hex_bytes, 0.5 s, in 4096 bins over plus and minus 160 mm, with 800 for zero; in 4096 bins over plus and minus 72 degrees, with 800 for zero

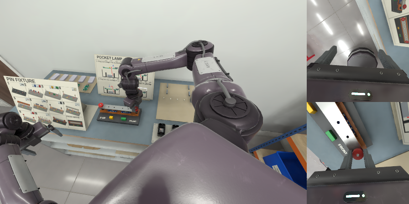R -107 588 412, 0 100 0, 53 0 85, 28. L -514 572 192, 0 100 0, 65 0 76, 110. Base. Head -49 52. Camera 678, 0 79 62, 100 0 0

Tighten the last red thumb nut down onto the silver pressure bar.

7FB7FF809800800800A6E800800800800800800000800800800800800
